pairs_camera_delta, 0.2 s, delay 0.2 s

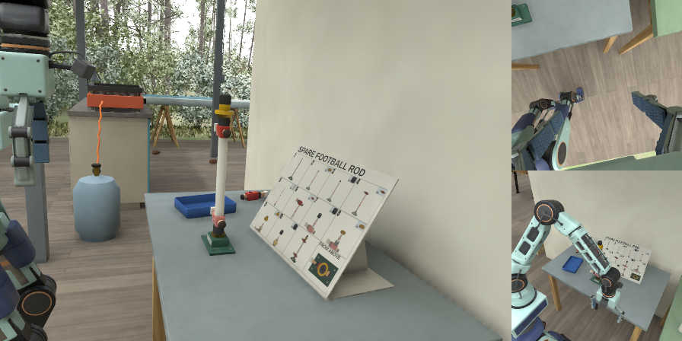R -351 4 611, -7 97 23, 35 24 -90, 138. Base. Camera 453, 7 -97 -23

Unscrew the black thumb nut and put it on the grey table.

position x=+41 y=-33 z=+43 rotation rx=-0.2 ry=+3.5 rz=+0.7 grip=-50 | base forward=+0 left=+0 turn_left=+0.0
